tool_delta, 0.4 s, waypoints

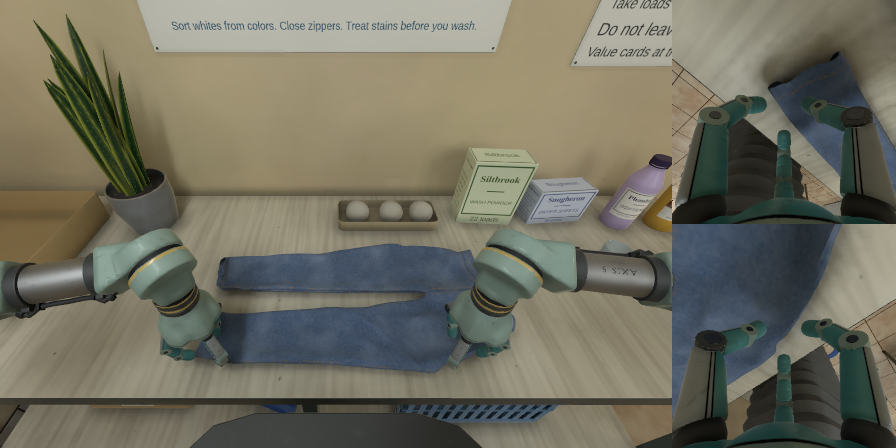R 235 545 263, 0 100 0, 29 0 -96, 47, tips 0 -31 147, 28 15 147, -28 16 147. L -237 545 263, 0 100 0, 14 0 99, 47, tips 0 31 147, 27 -16 146, -27 -16 147. Base. Head 0 42. Camera 1450, 0 67 74, 100 0 0

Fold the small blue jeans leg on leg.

R500502511500500504499t500500500i499500501m500499501 L493499512500500500501t500500500i500500500m500500500 B500500500
